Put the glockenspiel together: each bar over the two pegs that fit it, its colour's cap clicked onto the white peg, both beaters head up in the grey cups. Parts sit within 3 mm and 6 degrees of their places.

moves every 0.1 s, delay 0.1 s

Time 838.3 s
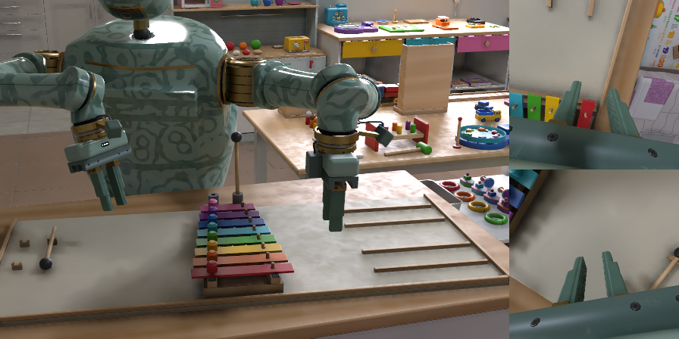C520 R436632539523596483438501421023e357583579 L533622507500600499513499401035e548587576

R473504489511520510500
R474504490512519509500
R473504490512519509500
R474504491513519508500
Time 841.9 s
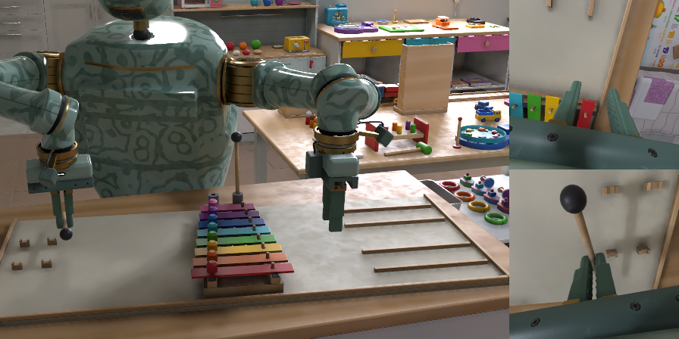C520 R415640540498600507405500468007e358582578 L533622507500600499513499401035e548587576

R529486518483485492500
R529487518484484491500
R529487519484484490500
R529487520485484489500
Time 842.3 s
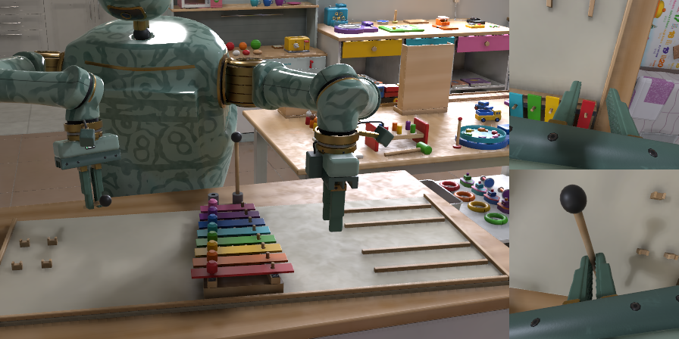C520 R428634548511598482416500446007e353581580 L533622507500600499513499401035e548587576

R531487520485484488500
R531488520486484487500
R530488521487484486500
R531488521488484486500
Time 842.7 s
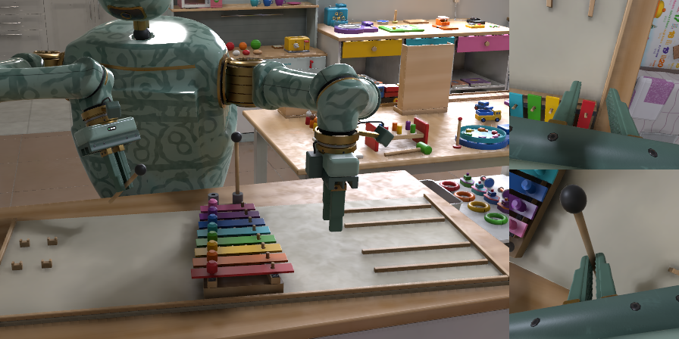C520 R441628556535588467431500428007e350584581 L533622507500600499513499401035e548587576

R531488522488484485500
R531488522489484484500
R531489523490484483500
R531490523492485483500
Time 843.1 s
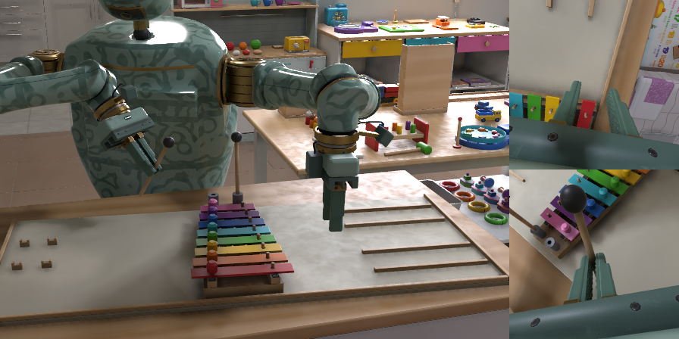C520 R455623566561571465450500413007e349592580 L533622507500600499513499401035e548587576

R531489524492485483500
R530489525493484482500
R529490525494484482500
R527494523495485482500
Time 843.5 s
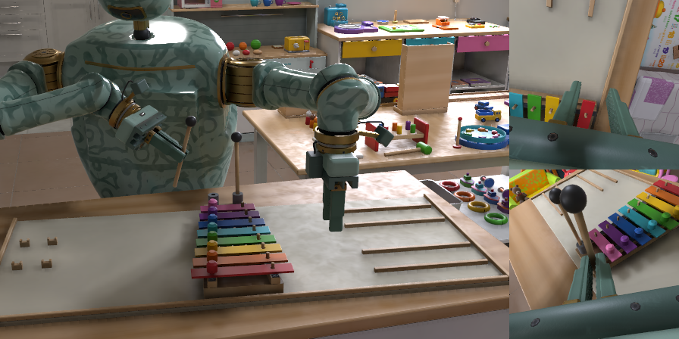C520 R468619577584549476472500404007e351605581 L533622507500600499513499401035e548587576

R525497522496486483500
R518500516498490488500
R511501510499494493500
R505501506499497496500
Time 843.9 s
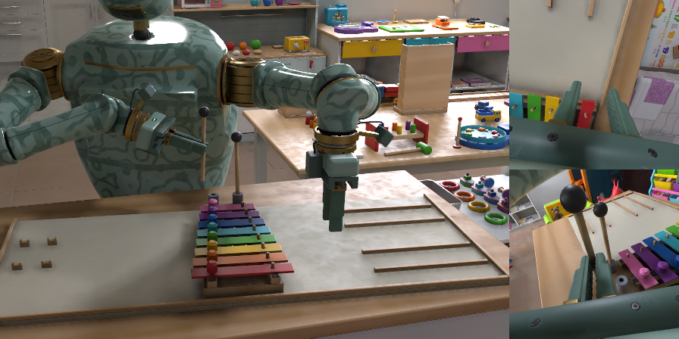C520 R477618584595529489489500401007e355620583 L533622507500600499513499401035e548587576

R501500502
hold
hold
R502500496
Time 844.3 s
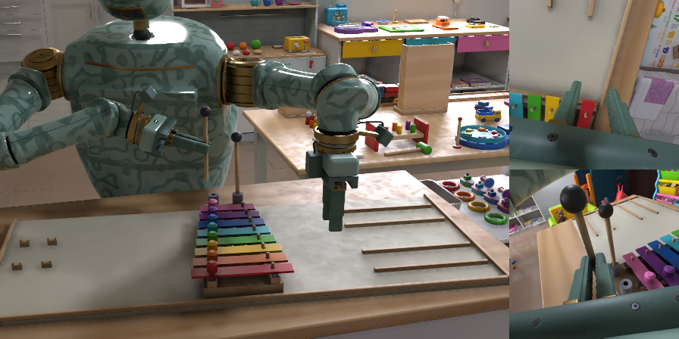C520 R478618585596526491491499400007e355622584 L533622507500600499513499401035e548587576

R504501490
R507503482
R509503476500500501500e505486494
R507503480
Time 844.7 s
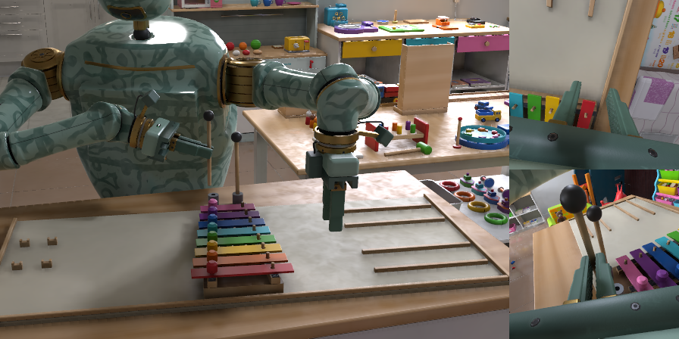C520 R480619579596527491491499400007e356620583 L533622507500600499513499401035e548587576

R504504488
R502506495
R500506499501500500500
R500505500
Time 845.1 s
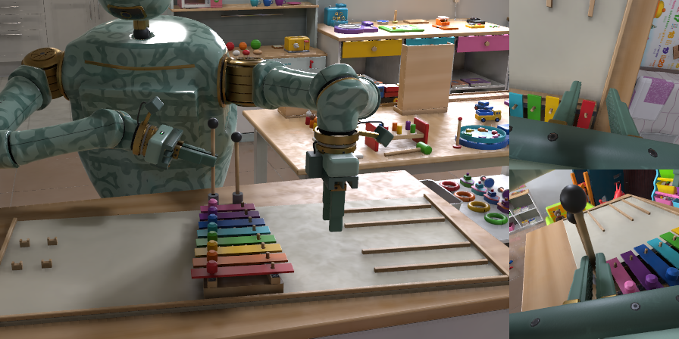C520 R482621575596527491491499400007e358618581 L533622507500600499513499401035e548587576

R500504501
R500503501
hold
hold
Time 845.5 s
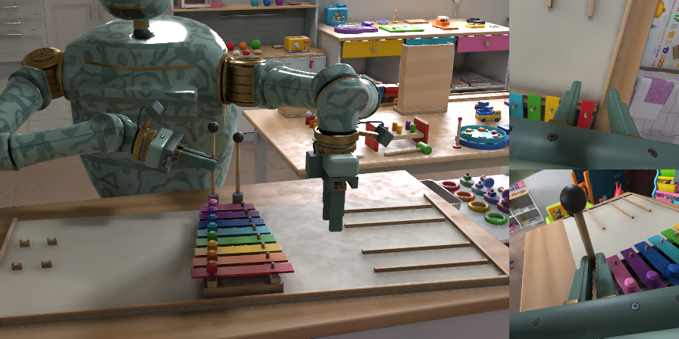C520 R482623575596527491491500400007e358619582 L533622507500600499513499401035e548587576

hold
hold
R500502500
R500505500
